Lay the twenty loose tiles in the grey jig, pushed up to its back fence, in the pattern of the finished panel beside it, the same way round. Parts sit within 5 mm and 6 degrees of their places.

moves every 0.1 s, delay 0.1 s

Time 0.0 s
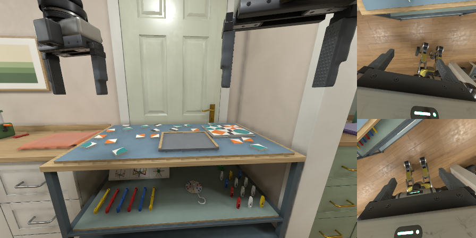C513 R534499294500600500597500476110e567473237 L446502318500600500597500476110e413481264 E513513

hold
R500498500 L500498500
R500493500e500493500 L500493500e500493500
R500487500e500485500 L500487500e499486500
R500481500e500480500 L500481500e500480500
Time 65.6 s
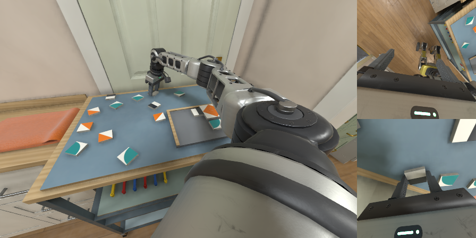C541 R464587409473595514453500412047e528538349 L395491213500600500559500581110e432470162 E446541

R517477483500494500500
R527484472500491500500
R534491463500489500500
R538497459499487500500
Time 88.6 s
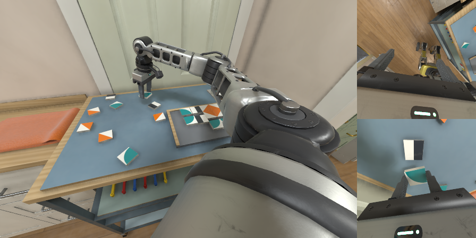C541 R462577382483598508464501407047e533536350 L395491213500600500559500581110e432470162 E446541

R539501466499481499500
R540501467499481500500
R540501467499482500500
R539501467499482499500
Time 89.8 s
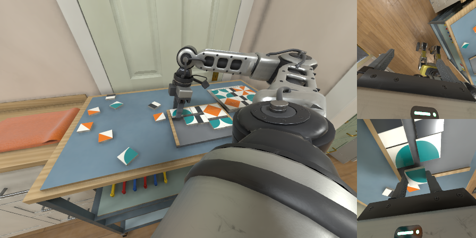C541 R499580351483598496524500403047e578530334 L395491213500600500559500581110e432470162 E446541

R500500500
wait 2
R500506501
R500510502
R502509502
R504506501
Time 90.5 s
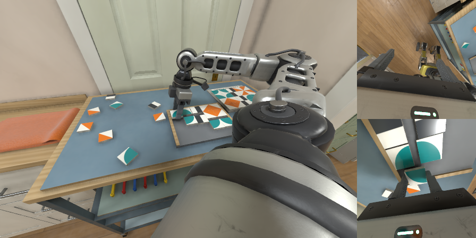C541 R499582351483598496524500403047e578530334 L395491213500600500559500581110e432470162 E446541

R502504501
R499504501
R499504501
R500503501
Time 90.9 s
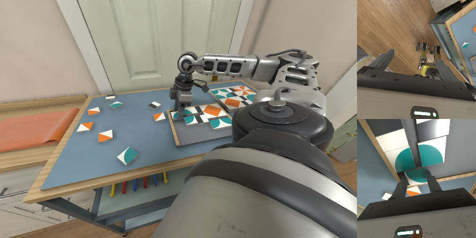C541 R499584352483598496524500403047e578530333 L395491213500600500559500581110e432470162 E446541

hold
R500500501500499500510
R500500501500499500505
R500500500
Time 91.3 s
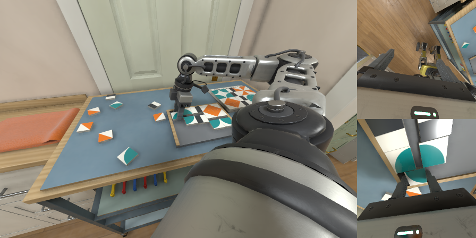C541 R499585352483598496524500403048e578530333 L395491213500600500559500581110e432470162 E446541

hold
R500499500
R500490500
R499481498500501499511
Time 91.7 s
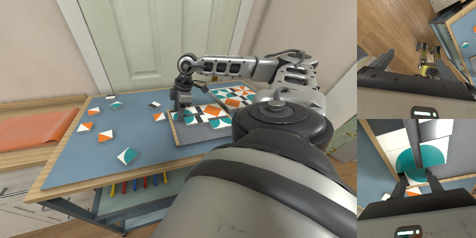C541 R500585352483598496524500403052e578530333 L395491213500600500559500581110e432470162 E446541

R492481491500505499500
R485487482501509498500
R478493474501513497500
R474497468500516497500
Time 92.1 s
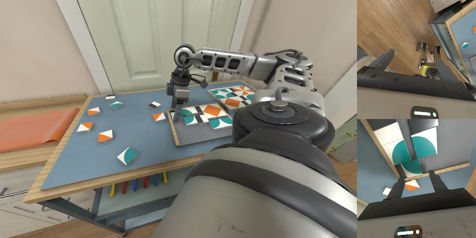C541 R496578348484599497517500402063e575531335 L395491213500600500559500581110e432470162 E446541

R472499466500517497500
R471499465500518497500e460505520 Le500500500
R471500465499518496500
R472500466499518496500
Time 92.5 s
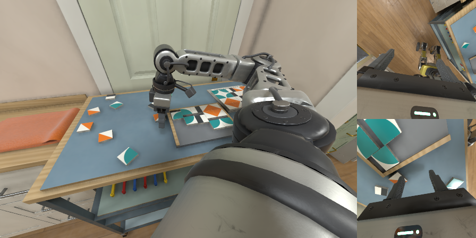C541 R484577334489599501493500400063e561534344 L395491213500600500559500581110e432470162 E446541

R472501466499518497500
R472500466499517497500
R472501465498517497500
R472503466498518497500e448500500
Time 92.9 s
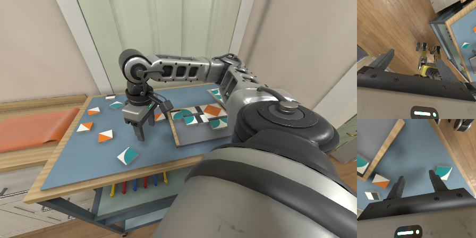C541 R472577319495600502467500405063e538536349 L395491213500600500559500581110e432470162 E446541

R474508468498517497500
R478512473499514498500
R487513484499508499500
R495511495
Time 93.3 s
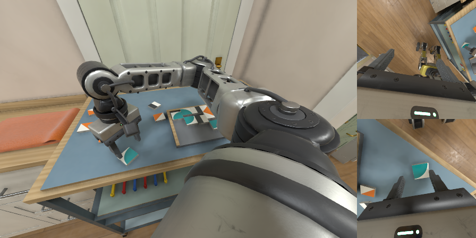C541 R461580305500600501446501416063e518537348 L395491213500600500559500581110e432470162 E446541

hold
R501502500
hold
hold
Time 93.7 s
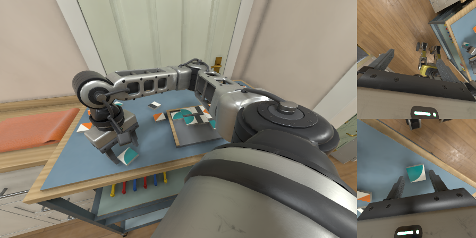C541 R460583304500600500444500417063e516539348 L395491213500600500559500581110e432470162 E446541

hold
R499508501500501500500
R498515502
R499514501
R499510500
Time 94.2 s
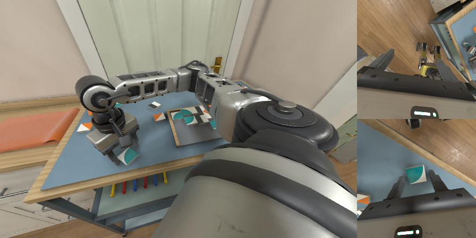C541 R459586304500600500443500418063e516540348 L395491213500600500559500581110e432470162 E446541

R500506500
R500503500500500500479
hold
R500500500
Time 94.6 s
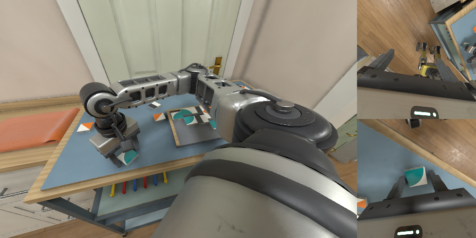C541 R459589304500600500443500418057e517542348 L395491213500600500559500581110e432470162 E446541

hold
R500498500500500500490
R500488500
R501478501
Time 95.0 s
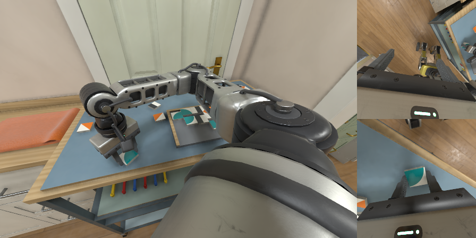C541 R459589304500600500443500418047e517542348 L395491213500600500559500581110e432470162 E446541

R509475506500495500500
R518478513500490500500
R531485523500483500500
R541492531500477499500
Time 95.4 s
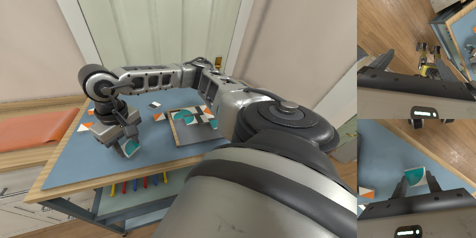C541 R463580307500600500449500414047e521537349 L395491213500600500559500581110e432470162 E446541

R546497534500474499500
R547499534500474500500
R546500534500474500500
R545500534500474499500
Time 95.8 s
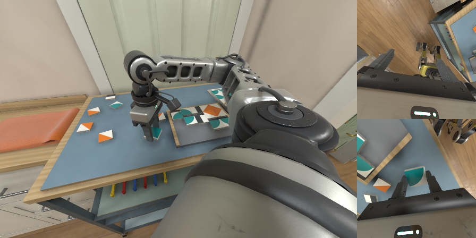C541 R482577321500600500483500401047e548535348 L395491213500600500559500581110e432470162 E446541

R543501532501475499500
R538502528501478500500
R523505517500486500500
R508507506500494500505
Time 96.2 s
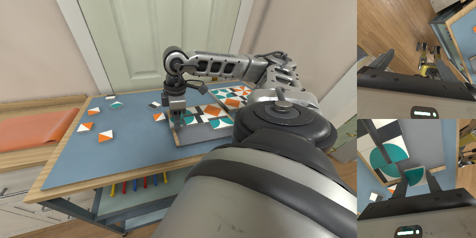C541 R500578335500600500519500402047e572532338 L395491213500600500559500581110e432470162 E446541

R500506501
hold
hold
hold
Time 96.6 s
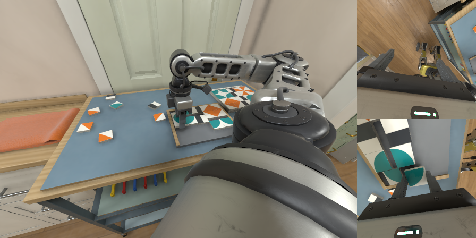C541 R503580336500600500524500403047e575531336 L395491213500600500559500581110e432470162 E446541

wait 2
R500505501
R500510502
R502510502499501500500
R504506502
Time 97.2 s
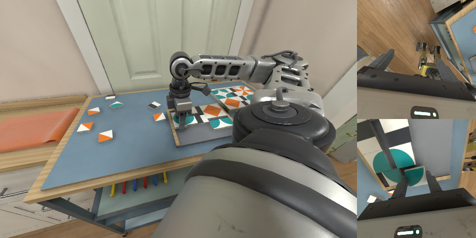C541 R502582336500600500524500403047e575531336 L395491213500600500559500581110e432470162 E446541

R502504501500500500500
R499504502
R497504508
R496503514
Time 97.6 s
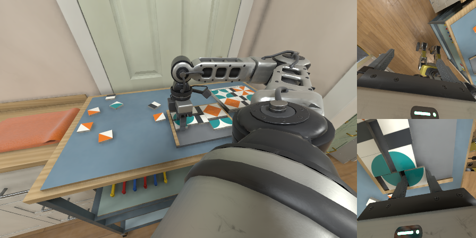C541 R503585337500600500524500403047e575531335 L395491213500600500559500581110e432470162 E446541

R498501511
R499500504500500500510
R500500501500500500505
R500500500
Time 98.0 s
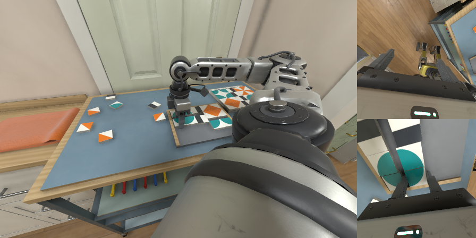C541 R502585341500600499524499403056e574531336 L395491213500600500559500581110e432470162 E446541

hold
R500498500
R500490500
R500480500
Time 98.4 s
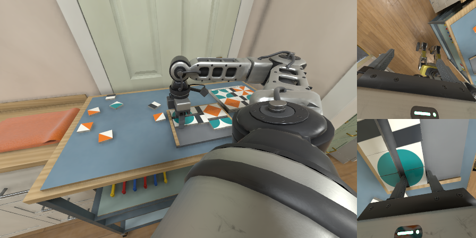C541 R502585341500600499524499403052e574531336 L395491213500600500559500581110e432470162 E446541

R500469500
R500464499
R500476499
R500492500
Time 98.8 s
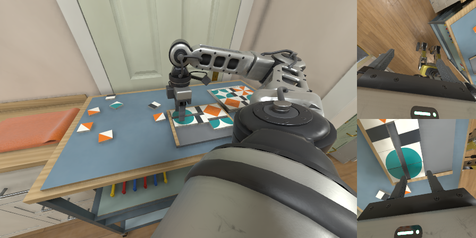C541 R502573341499600499524500403052e573531337 L395491213500600500559500581110e432470162 E446541

hold
hold
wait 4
R499501501
hold
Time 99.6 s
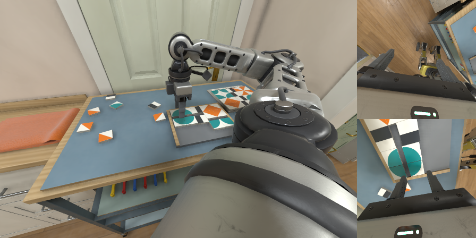C541 R502571341500600499524499403052e573531337 L395491213500600500559500581110e432470162 E446541

R500500500
hold
B500500498
B500500492
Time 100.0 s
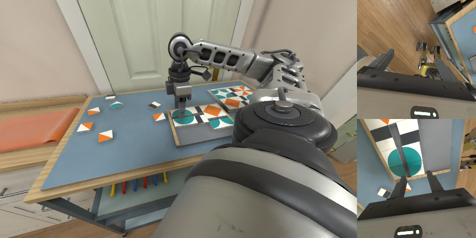C541 R502571341500600499524499403052e573531337 L395491213500600500559500581110e432470162 E446541

B500500484
B500500475
L500500501 B500500467
R501500500 B500500460
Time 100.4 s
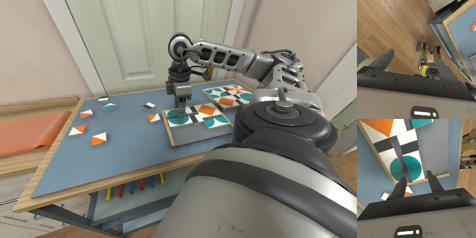C541 R502571341500600499524499403052e571531338 L395491213500600500559500581110e433470161 E446541

B500500453
B500500445
B500500439
L500500501 B500500434
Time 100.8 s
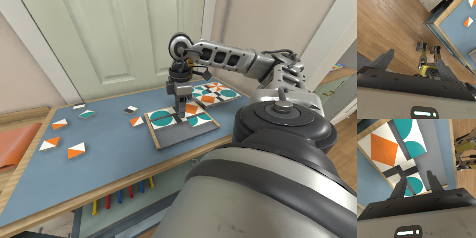C541 R502571341500600499524499403052e570531339 L395491214500600500559500581110e434470160 E446541

R501500500 B500500429
B500500425
B500500422
B500500419
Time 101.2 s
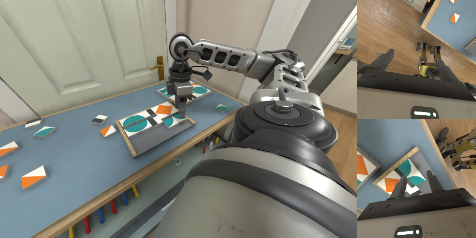C541 R503571341500600499524499403052e570531339 L395491214500600500559500581110e434470160 E446541

B500500418
B500500418
B500500418
B500500419
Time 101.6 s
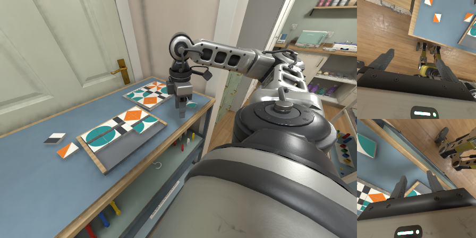C541 R502571341500600499524499403052e570531339 L395491214500600500559500581110e434470160 E446541

B500500421
B500500424
B500500427
B500500432
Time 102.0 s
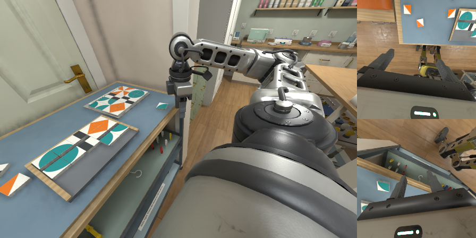C541 R502571341500600499524499403052e570531339 L395491214500600500559500581110e434470160 E446541

B500500438
B500500444
R499500500 B500500450
B500500457
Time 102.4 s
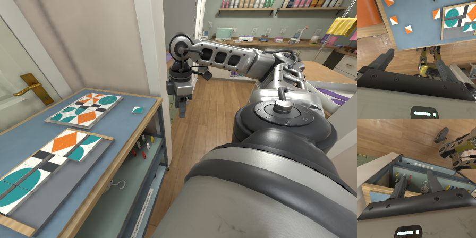C541 R502571341500600499524499403052e571531338 L395491214500600500559500581110e433470161 E446541

L500500499 B500500465
B500500473
B500500482
B500500490
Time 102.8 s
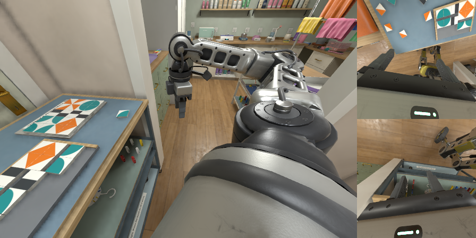C541 R502571341500600499524499403052e572531338 L395491214500600500559500581110e432470161 E446541

R499500500 L500500499
hold
hold
hold
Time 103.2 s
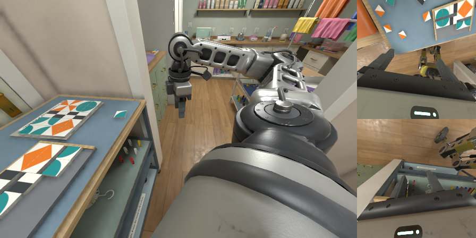C541 R502571341500600499524499403052e573531337 L395491213500600500559500581110e432470162 E446541

hold
E506501
E525501
E556501
E590501
E619502
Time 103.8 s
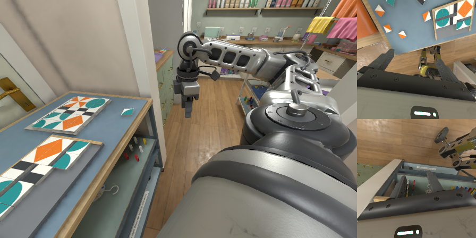C541 R512571341500600499515499401052e582531330 L394491223500600500566500575110e426470168 E451541

E638502
E645502
E639502
E620502
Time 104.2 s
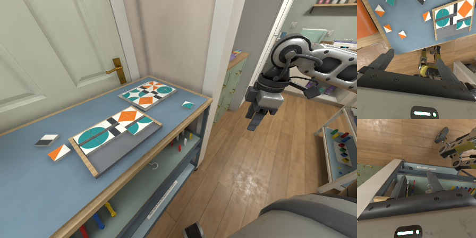C541 R569571318499600500461499408052e623531273 L407491280500600500596500529110e406470216 E483542

E590502
E554501
hold
hold
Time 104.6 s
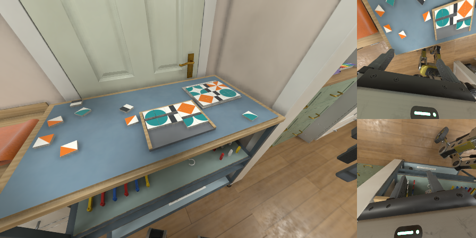C542 R601571281499600500425499434052e630531216 L438491315500600500599500486110e409470258 E508542

hold
hold
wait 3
L498500500
L494499500501500499500
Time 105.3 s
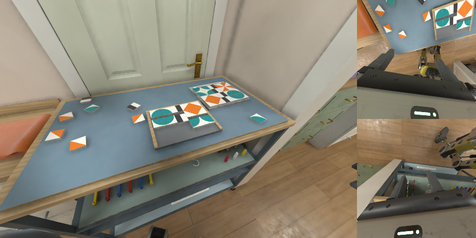C542 R602571277499600500423499436052e630531212 L441491317500600500598500482110e410470261 E510542

L487499500502500499500
L480498499503500499500e491503490
L474498498504500498500e489503485
L468499497504500497500e484506484
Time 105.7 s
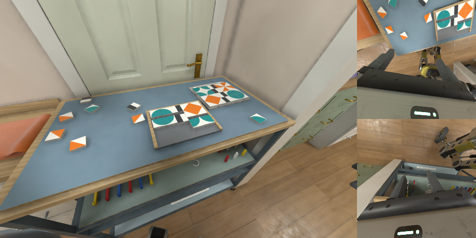C542 R602571277499600500423499436052e630531212 L435490317501600503598499482110e407471259 E510542

L461502497505501497500e481510483
L456504496506502496500e479513481
L453507494506502495500e477516480
L451512493506503495500e475519480
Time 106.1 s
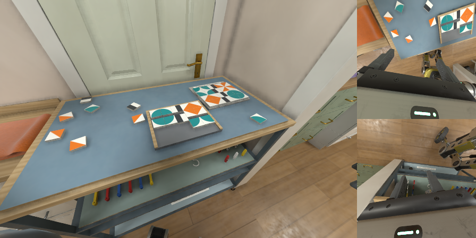C542 R602571277499600500423499436052e630531212 L419491315507599510598495481110e399475251 E510542

L450518492506505496500e475523480
L450524493506506496500e475527482
L452531494505508495500e475531485
L456537496505510495500e476535488
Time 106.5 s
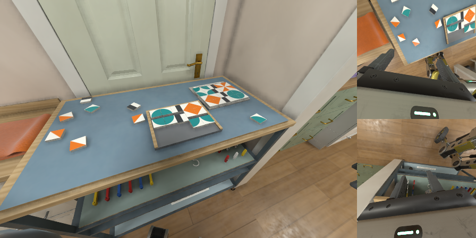C542 R602571277499600500423499436052e630531212 L398498312516597518596490473110e388486243 E510542

L462543499505512495500e478538491
L469548502504514496500e480540497
L477552506504516497500e483540501
L486554510503518498500e486539506
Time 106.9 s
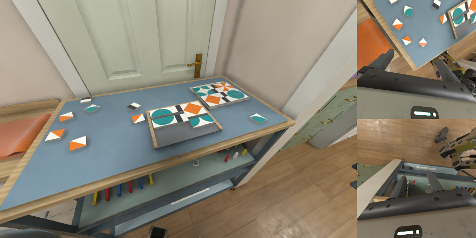C542 R602571277499600500423499436052e630531212 L381517312527594522588485456110e378502239 E510542

L494555513502520499500e489538512
L501553516502522501500e492536517
L509550519502524502500e495533522
L515545521502526504500e497530526
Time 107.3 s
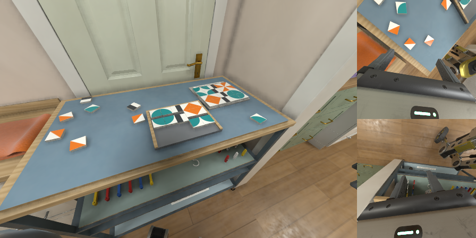C542 R602571277499600500423499436052e630531212 L377540317535592516571485431110e373519244 E510542

L519539523502527505500e501524529
L523532524502527506500
L524527523502527507500
Re500500499 L524520523503527508500e507509529
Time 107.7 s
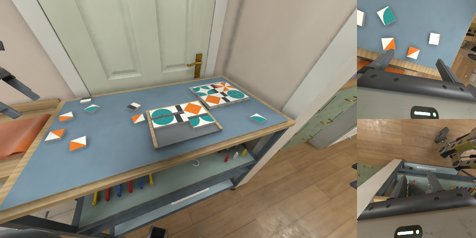C542 R602571277499600500423499436052e630531212 L386557327533594505539491408110e374529256 E510542

L523515523504525509500e508504527
Re500500500 L523509523504525510500e509499527
L521506520503523510500e511498525
Re500500501 L517502517503521510500e509495521
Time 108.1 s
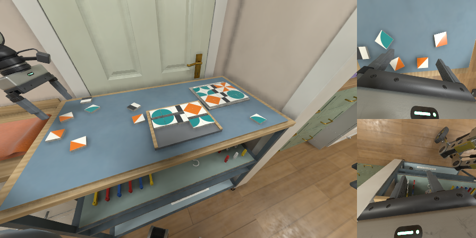C542 R602571277499600500423500436052e630531212 L396565337521598499501498400110e377532269 E510542

L514500514503518509500e509493518
L512498513503515508500e508493515
L509498511502513507500e507494512
L507497508501510506500e506493509
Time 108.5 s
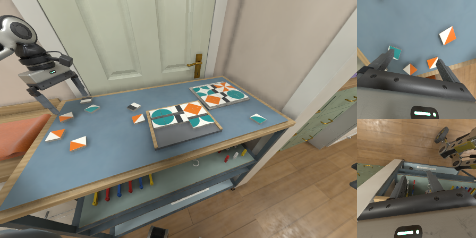C542 R602571277499600500423499436052e630531212 L402565344507600499474501404110e381530277 E510542

L505497506501507504500
L503498504501504503500
hold
L500500500500501500500
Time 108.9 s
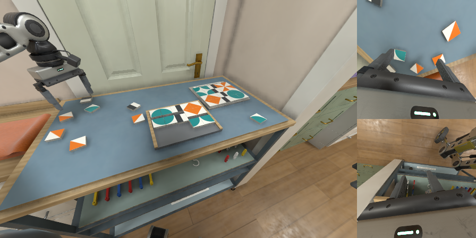C542 R602571277499600500423499436052e630531212 L404563346500600500462500407110e383527280 E510542

L500500500
hold
L500500500500500500460
L498504507500499500460
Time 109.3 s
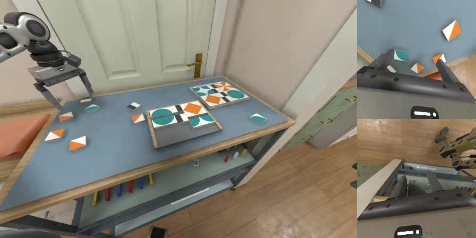C542 R602571277499600500423499436052e630531212 L405563347500600500461500408110e383527280 E510542

L493509517500499500460
L489519527500500500485
L488528531
L488533531
